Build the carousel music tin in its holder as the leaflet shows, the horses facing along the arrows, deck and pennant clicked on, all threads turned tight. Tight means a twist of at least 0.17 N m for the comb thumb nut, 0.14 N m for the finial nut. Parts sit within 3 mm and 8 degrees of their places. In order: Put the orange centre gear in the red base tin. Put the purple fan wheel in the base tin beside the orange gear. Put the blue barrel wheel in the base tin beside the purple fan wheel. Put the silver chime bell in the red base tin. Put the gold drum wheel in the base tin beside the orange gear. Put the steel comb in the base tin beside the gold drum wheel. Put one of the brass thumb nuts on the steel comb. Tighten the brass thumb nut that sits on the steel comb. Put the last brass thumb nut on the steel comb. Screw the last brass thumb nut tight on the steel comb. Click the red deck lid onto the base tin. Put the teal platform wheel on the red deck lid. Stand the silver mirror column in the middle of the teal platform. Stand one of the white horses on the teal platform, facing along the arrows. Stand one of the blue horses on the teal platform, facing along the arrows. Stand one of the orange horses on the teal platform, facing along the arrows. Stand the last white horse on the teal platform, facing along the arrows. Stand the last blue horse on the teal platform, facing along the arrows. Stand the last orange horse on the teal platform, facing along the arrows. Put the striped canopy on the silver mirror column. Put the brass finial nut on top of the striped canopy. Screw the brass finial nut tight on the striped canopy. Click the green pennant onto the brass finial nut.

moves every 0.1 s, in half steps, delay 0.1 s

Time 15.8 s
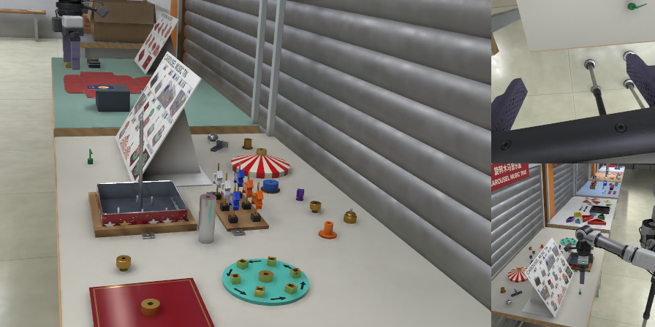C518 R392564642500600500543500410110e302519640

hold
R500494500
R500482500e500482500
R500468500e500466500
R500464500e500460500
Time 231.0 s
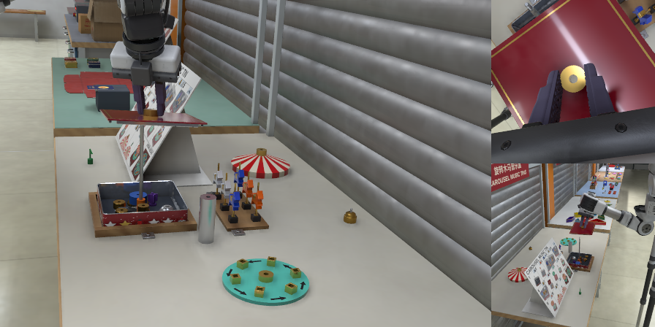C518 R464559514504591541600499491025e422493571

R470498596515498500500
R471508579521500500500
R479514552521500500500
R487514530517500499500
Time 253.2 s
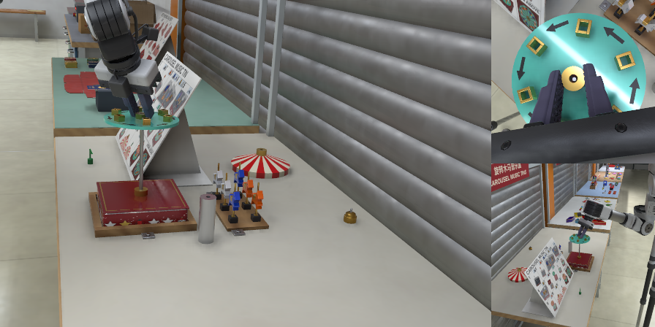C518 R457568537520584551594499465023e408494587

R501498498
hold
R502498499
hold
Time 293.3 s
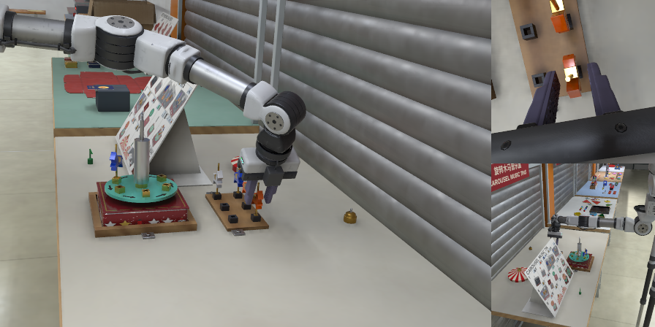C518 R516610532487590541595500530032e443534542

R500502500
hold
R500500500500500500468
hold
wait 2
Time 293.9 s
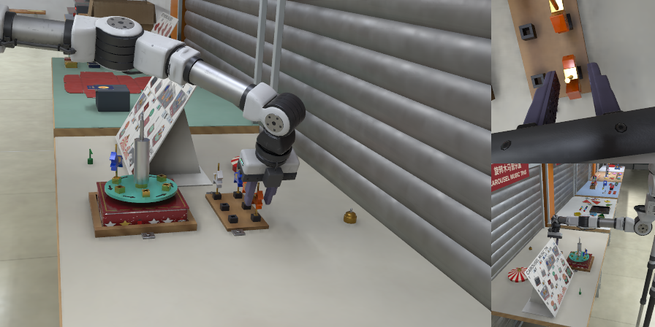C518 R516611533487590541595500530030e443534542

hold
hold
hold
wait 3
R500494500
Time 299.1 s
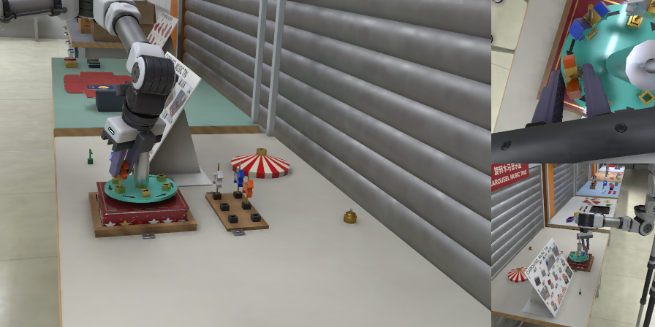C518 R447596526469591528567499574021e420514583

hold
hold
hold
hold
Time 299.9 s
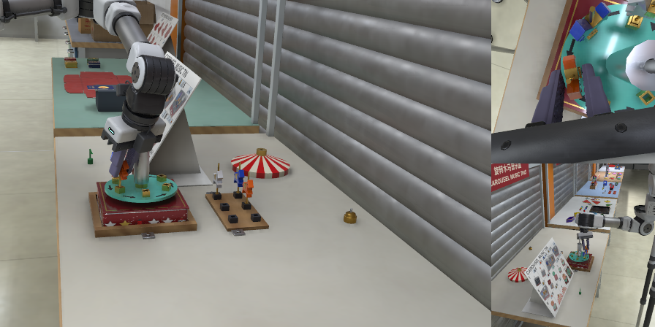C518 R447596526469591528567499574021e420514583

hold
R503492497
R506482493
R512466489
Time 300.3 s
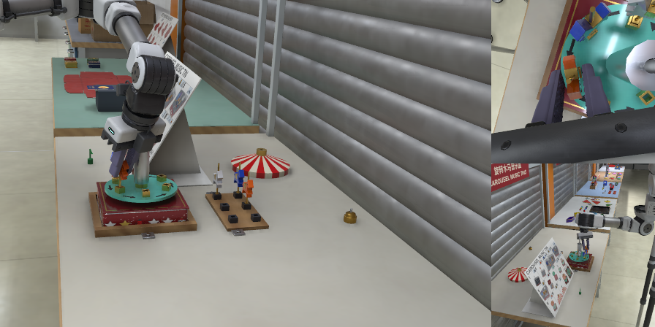C518 R447596526469591528567499574021e420514583

R517456486500502500500
R527452485500506500500
R539456486498514499500
R557474498499526498500
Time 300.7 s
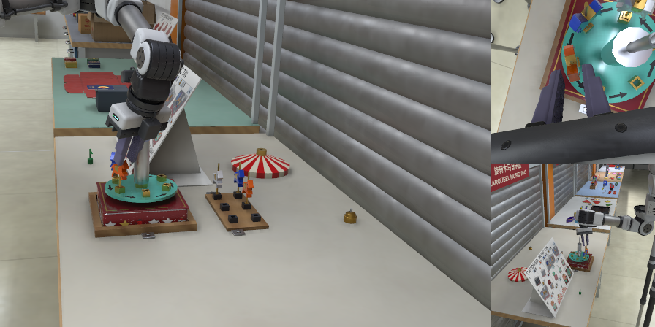C518 R451588523470591529568499573021e421510581

R573492513499536498511
R586512533499540498500
R591524551498538499500
R589532565500534500500
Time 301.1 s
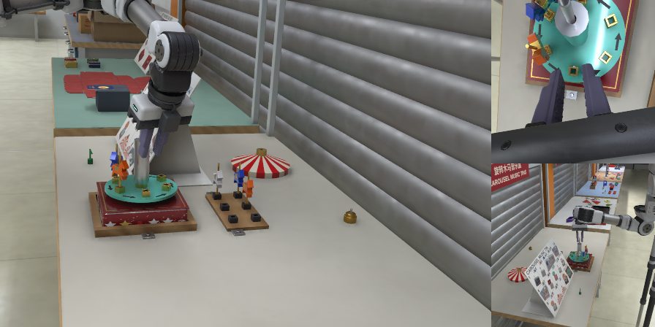C518 R464585525478592533582499557021e424509577

R585536573502530501500
R582538576504526501500
R580536577504522501500
R576534576502516499500
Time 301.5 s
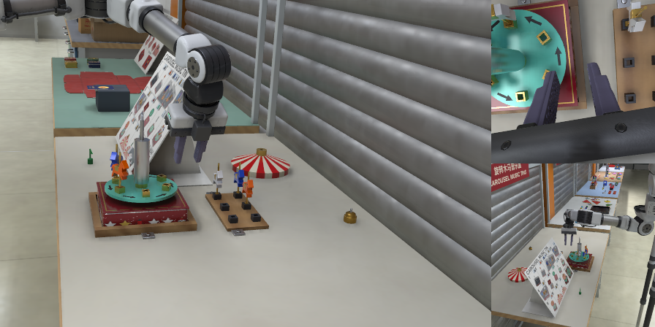C518 R482592539484591538592500538032e426514576

R569530572502512499500
R552524557
R533516537500504500500
R515508519
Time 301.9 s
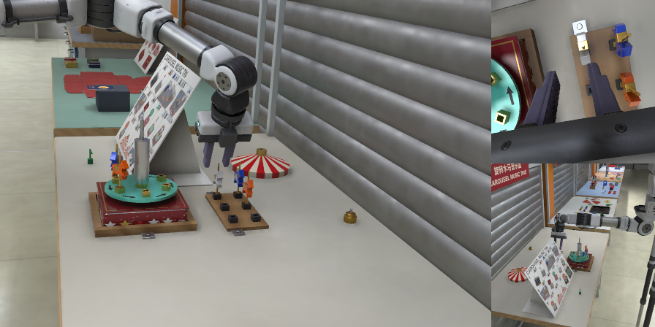C518 R495598552487590541595501530032e428518574

hold
R502500501501500498500
hold
R500500500
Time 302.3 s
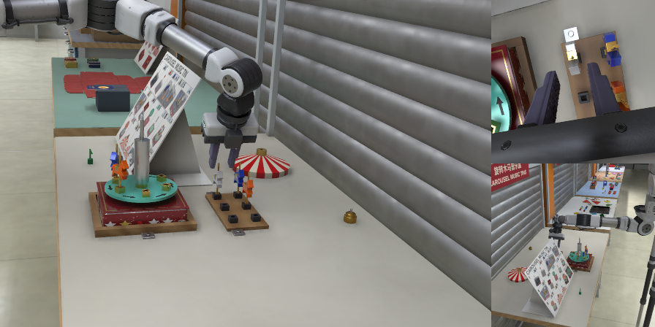C518 R497599555487590541596500529032e428519574

R499504502
R498512506
R497526512
R495538517
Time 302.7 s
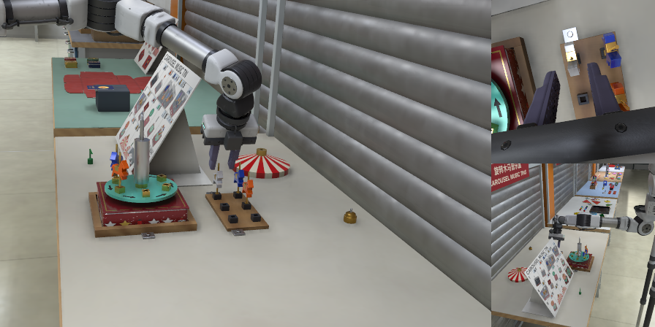C518 R497601555487590541596500529032e428519574

R494544519
R495542517
R496532513
R498520508
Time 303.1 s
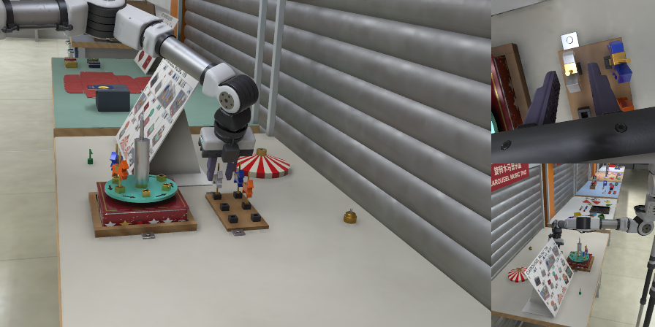C518 R496609559487590541596500529032e428523575

R499508504
hold
hold
R500500500500502500468
hold
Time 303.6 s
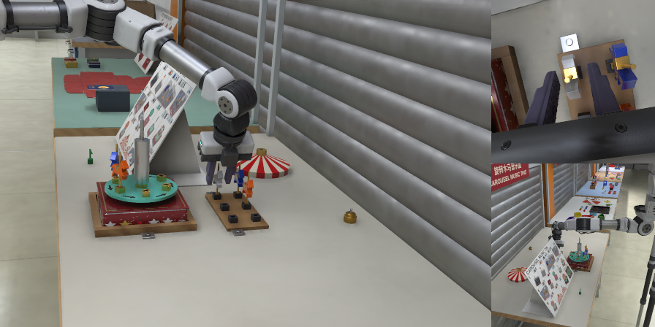C518 R496611560487590541596500529032e427525576

R500500500500500500500
hold
hold
hold
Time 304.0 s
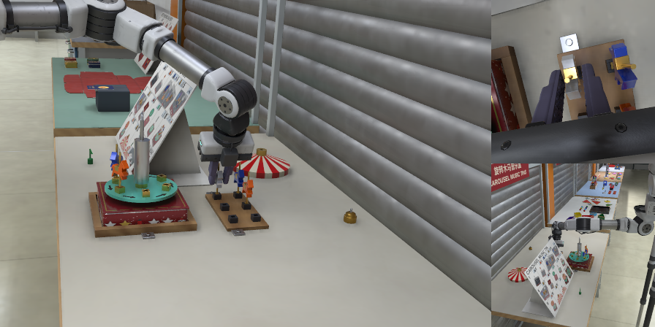C518 R496611560488590541596500529012e427525576

hold
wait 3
R500494500
R500484500
R498470499500498500500
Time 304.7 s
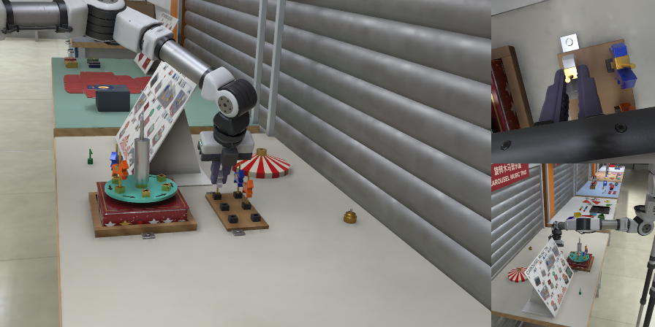C518 R496610560488590541596500529011e427525576

R493458496500492500500
R484444485500478500500
R472436473500464500500
R462434460500450500500
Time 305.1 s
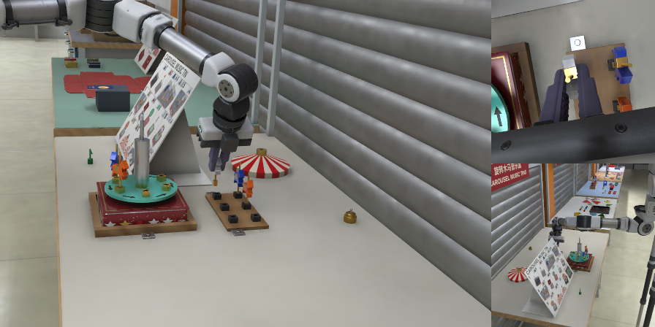C518 R493601558484591539592500538011e426520577

R454440451500440500500
R450448444499436502500
R448456441499434502500e496476499
R447462439498434499500e491468504
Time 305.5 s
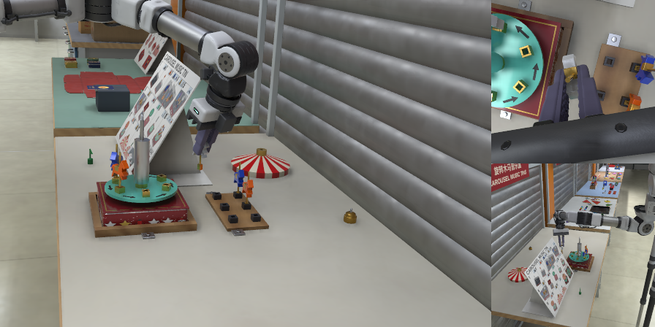C518 R484589548470591530570500572011e426515576

R445470438498436499500e487472509
R444478440500436500500
R444484440500434500500
R448490443500434500500
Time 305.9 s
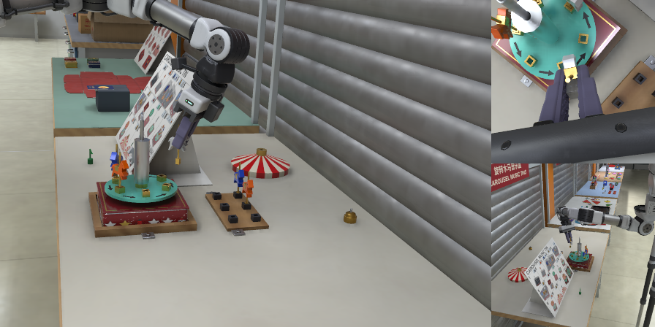C518 R473583536461591514532499595011e424510578

R450498448499436502500
R455508456499438502500
R461518462499440502500
R472528473500452500500
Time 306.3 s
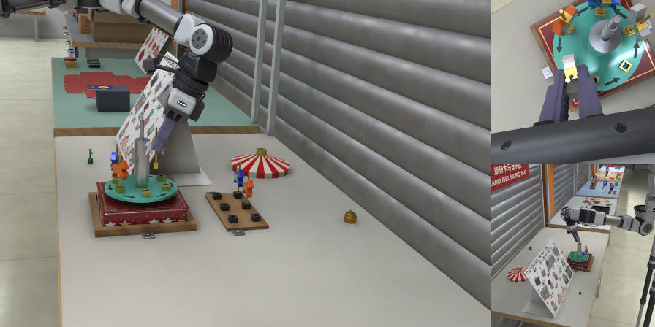C518 R464583526458591496489499599011e419509583

R482536482498468499500
R492532493500484500500
R496524499500494500500
R500514500
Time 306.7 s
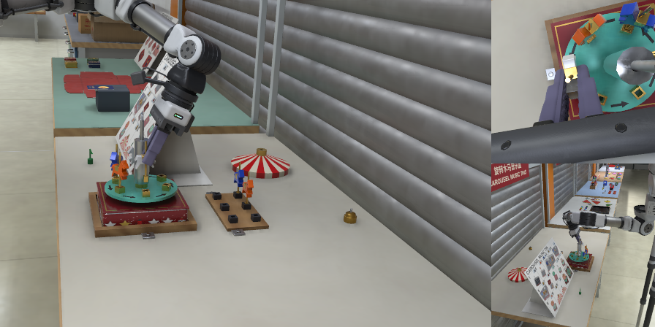C518 R460590523460591488469499595011e416511586

hold
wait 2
R502500501
R502504501
R500512500
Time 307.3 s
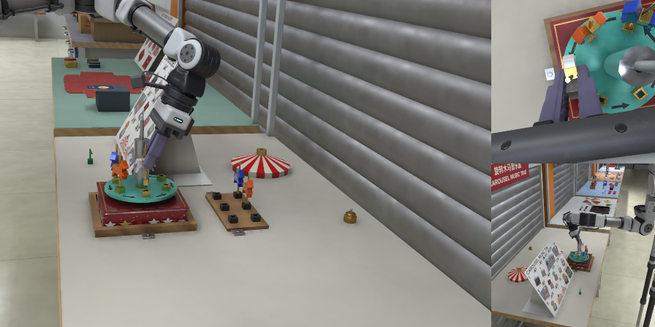C518 R461591523460591488469499595011e416512586

R500518500
R500522500
R500522500
R500516500
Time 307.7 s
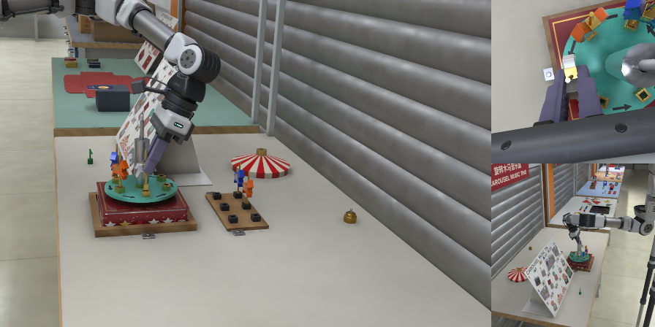C518 R461594523460591488469499595011e417513586

R500510500
hold
hold
hold
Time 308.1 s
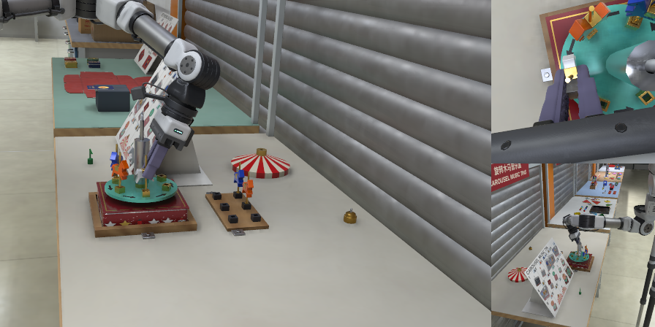C518 R461597523460591488469499595011e417515586

R500500500500500500510
hold
hold
hold
hold
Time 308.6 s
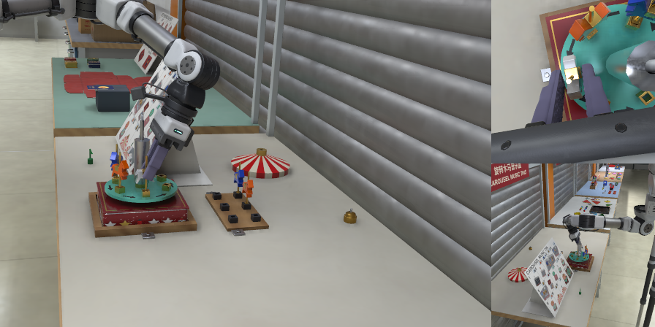C518 R461597523460591488469499595021e417515586

hold
hold
hold
hold
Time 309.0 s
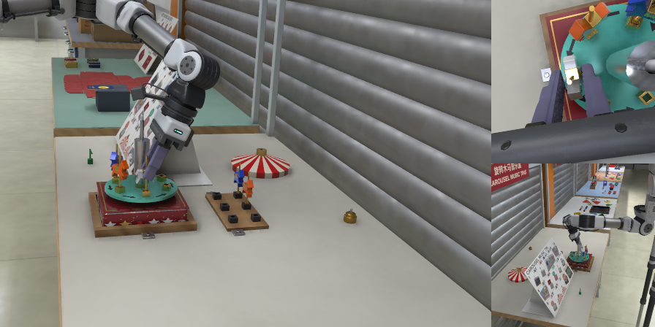C518 R461597523460591488469499595021e417515586

hold
hold
hold
hold
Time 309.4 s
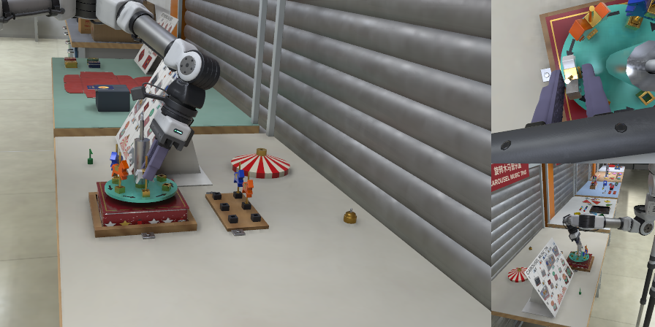C518 R461597523460591488469499595021e417515586

hold
hold
R504492501
R508482502
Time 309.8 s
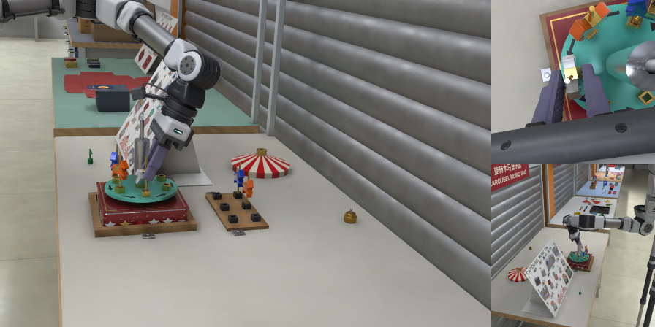C518 R461597523460591488469499595021e417515586

R513468504
R519458506500502500500
R524454511500510500500
R525456514500520500511
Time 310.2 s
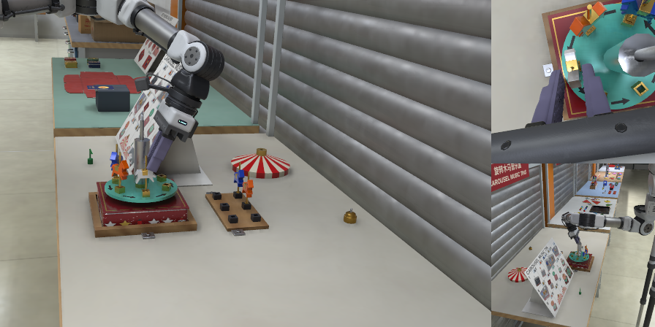C518 R463591524460591488469499595021e417512585

R526466518501534498500
R529478523501546498500
R533490528501556498500
R540498534500560500500
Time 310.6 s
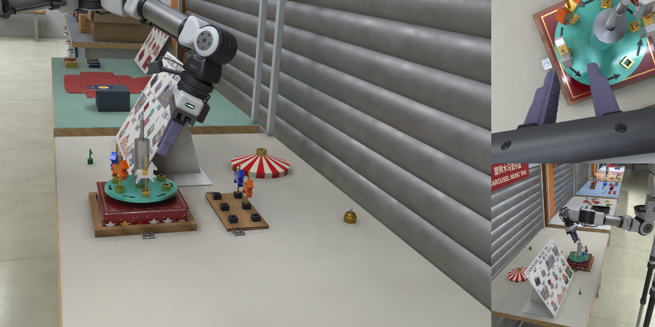C518 R468584527459591496490500600032e420510582

R545506540500562500500
R550512544500560500500
R557518548500560500500
R563522549500562500500
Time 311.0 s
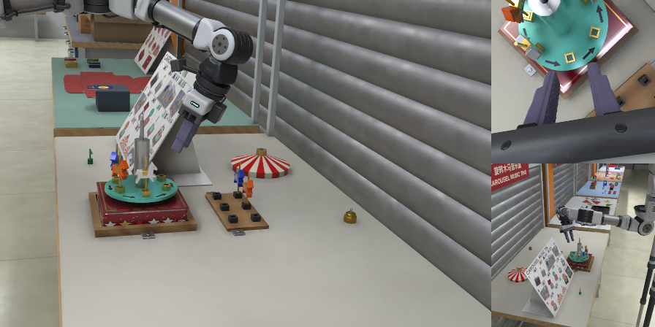C518 R478585536462591515536500593032e426512575

R569526551500562500500
R572528554502562501500
R576532555502562501500
R576536555502562501500
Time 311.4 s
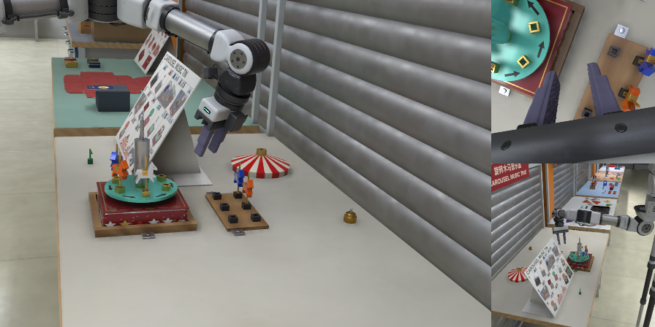C518 R490589545469591528567500574032e430515571

R574538553501558498500
R567538549501554498500
R552528536501540498500
R535520525501528498500
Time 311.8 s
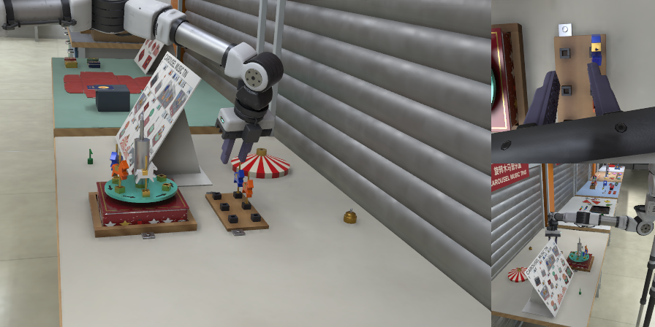C518 R506597556483590539592501538032e434521565

R518510511501514498500
hold
hold
hold
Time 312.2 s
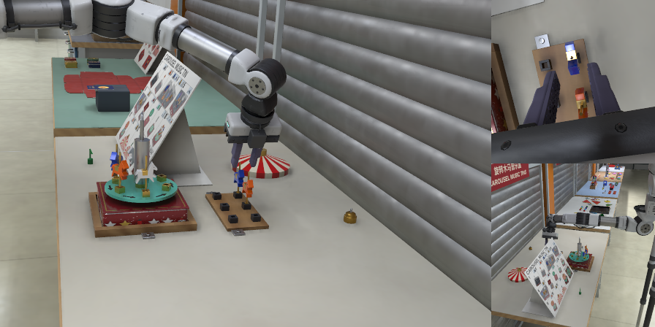C518 R509599558487590541595500530032e434521565

R499508504
R498518508
R494534515
R493542519
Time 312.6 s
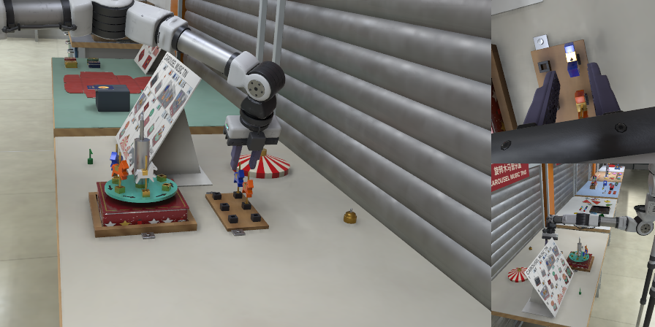C518 R508602559487590541595500530032e434522565

R493544519
R496538515
R497524512
R498514506
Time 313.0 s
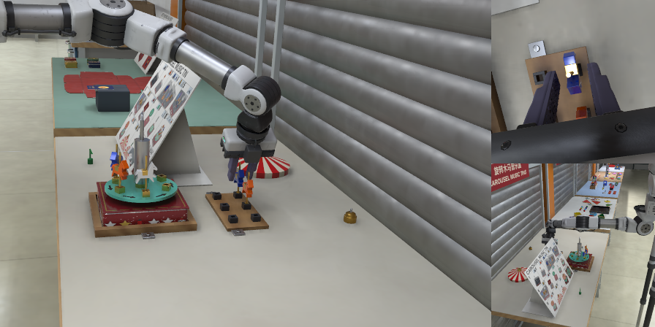C518 R507610563487590541595500530032e433526567

R499506502
hold
hold
R500498500500500500468
hold
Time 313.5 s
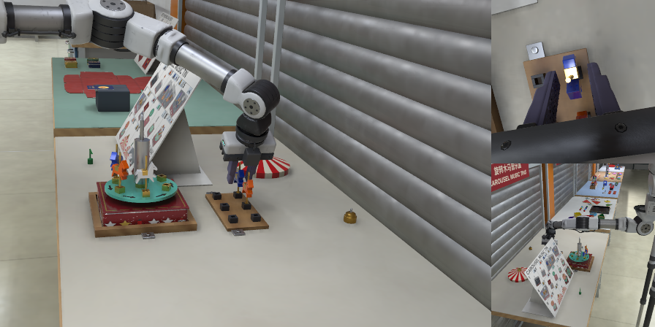C518 R507611563487590541595500530032e433527567

hold
hold
hold
hold
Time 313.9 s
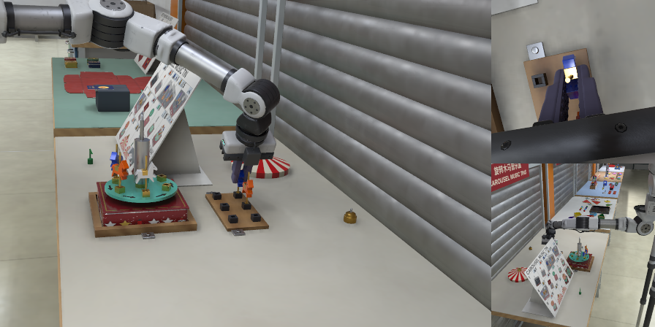C518 R507611563487590541595500530011e433527567

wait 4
R500494500
R500486500
R498474499500498500500
R494462498500494500500
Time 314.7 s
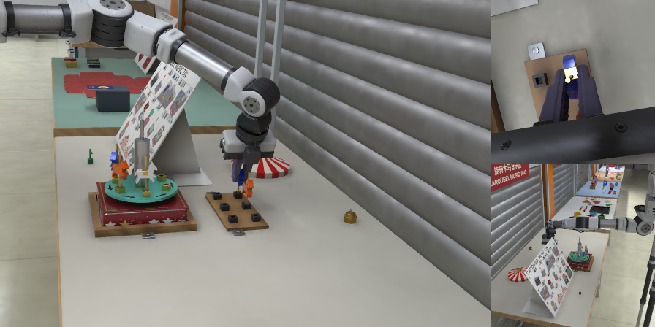C518 R507609563487590541595500530011e433526567

R487452494500480500500
R476446489499466502500
R466448482499452502500
R457448475500442500500
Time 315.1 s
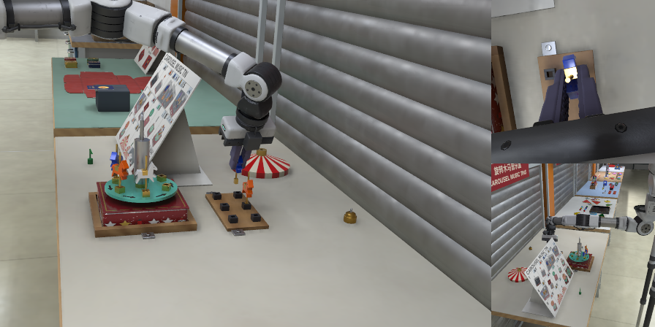C518 R505601562482590539591500542011e432522568

R453454470502438501500
R449460467501436502500
R450466465499436502500
R450470465498436499500
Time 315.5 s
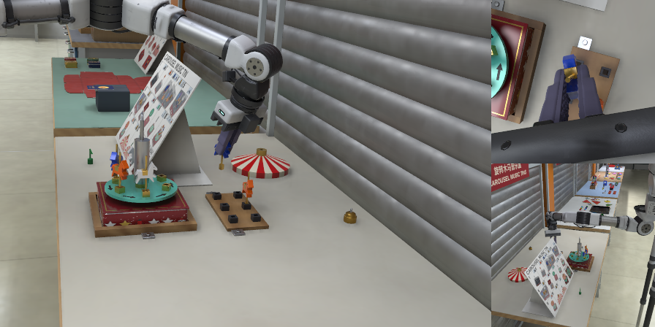C518 R495591556468590529567500574011e431518570

R450474463500438500500
R450478463500438500500
R455482462500438500500
R456486464498436499500
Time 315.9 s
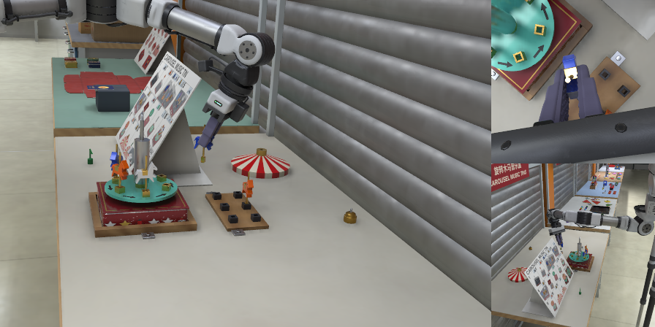C518 R486586549459590513529499596011e427515575

R460488466498436499500
R463492469500436500500
R467494470499436502500
R470496473499436502500
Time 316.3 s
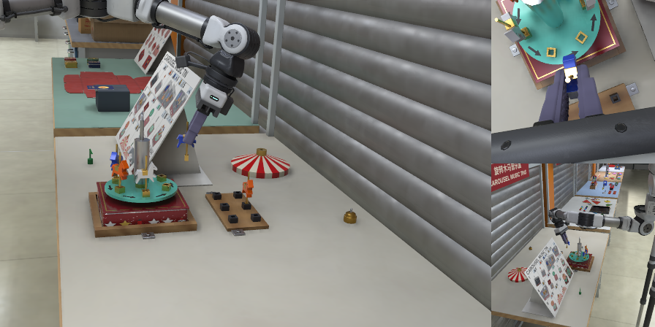C518 R478583542458591494486500599011e420513583

R474496476500436500500
R478498477500438500500
R483500480500438500500
R486502483499438502500
